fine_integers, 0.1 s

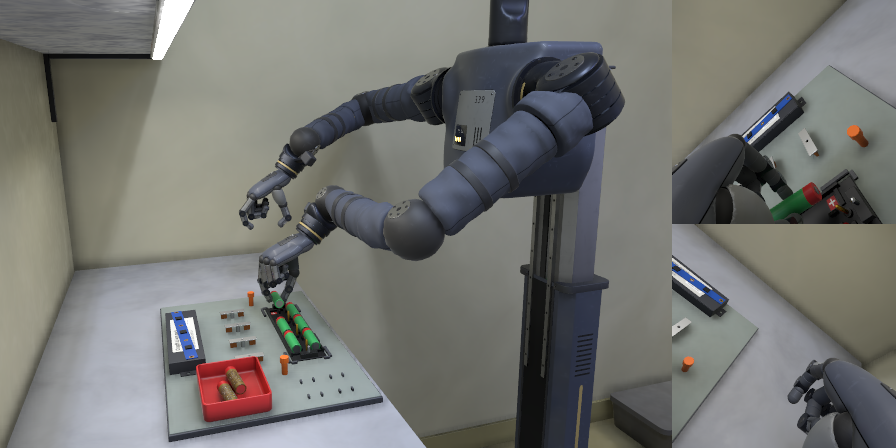R 460 -357 154, 0 0 -100, 100 -1 0, 37, tips 15 11 113, 15 83 114, 7 44 74, -10 40 66, -21 39 60. L 487 -134 63, 10 7 -99, -99 2 -10, 5, tips 15 -32 124, 16 -60 125, 6 -45 63, -10 -43 56, -22 -41 51. Base. Camera 716 955 477, -30 -92 -23, -95 31 -1
45980,-35671,15363,22312,22114,23,3708,1527,1115,11279,1495,8264,11354,655,4383,7415,-964,4028,6626,-2142,3924,5966,48740,-13413,6304,-21195,21480,-262,520,1528,-3241,12363,1592,-6032,12475,616,-4490,6272,-999,-4290,5572,-2182,-4122,5062,0,0,0

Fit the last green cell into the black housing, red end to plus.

45972,-35571,15413,22305,22113,16,3761,1509,1059,11251,1525,8233,11283,656,4384,7426,-970,4028,6557,-2081,3928,5905,48817,-13577,6160,-21193,21500,-344,0,1618,-4376,12006,1737,-5020,12156,613,-4495,6267,-1012,-4316,5559,-2123,-4072,5101,-2,0,3
